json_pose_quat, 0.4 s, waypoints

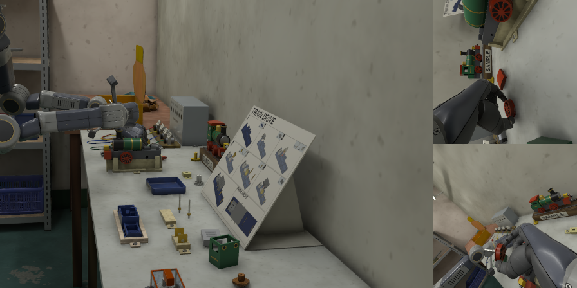R 495 -9 218, -33 93 -17, 94 34 0, 21, tips 15 22 124, 15 71 125, 6 45 63, -10 43 56, -22 42 50. L 614 232 19, 49 40 -77, -63 77 0, 22, tips 15 -21 124, 15 -72 125, 7 -44 68, -10 -40 61, -21 -41 55. Base. Camera 323 -1799 517, 27 94 -22, 96 -27 5
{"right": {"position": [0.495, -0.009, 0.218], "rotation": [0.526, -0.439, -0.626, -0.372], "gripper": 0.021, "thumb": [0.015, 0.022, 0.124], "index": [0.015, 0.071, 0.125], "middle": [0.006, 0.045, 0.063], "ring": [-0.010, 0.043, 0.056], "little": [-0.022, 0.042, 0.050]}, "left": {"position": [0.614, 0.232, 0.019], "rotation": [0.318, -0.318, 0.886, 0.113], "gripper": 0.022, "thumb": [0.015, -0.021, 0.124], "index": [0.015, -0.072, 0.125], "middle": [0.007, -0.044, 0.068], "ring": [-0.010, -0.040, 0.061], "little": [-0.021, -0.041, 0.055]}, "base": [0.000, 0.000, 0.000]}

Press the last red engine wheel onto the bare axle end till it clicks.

{"right": {"position": [0.524, -0.062, 0.209], "rotation": [0.449, -0.471, -0.651, -0.390], "gripper": 0.006, "thumb": [0.016, 0.033, 0.122], "index": [0.016, 0.060, 0.123], "middle": [0.006, 0.044, 0.063], "little": [-0.021, 0.041, 0.051]}, "left": {"position": [0.612, 0.209, 0.061], "rotation": [0.196, -0.396, 0.897, 0.028], "gripper": 0.007, "thumb": [0.015, -0.029, 0.123], "index": [0.016, -0.065, 0.124], "middle": [0.007, -0.044, 0.064], "ring": [-0.010, -0.041, 0.057], "little": [-0.021, -0.041, 0.051]}}
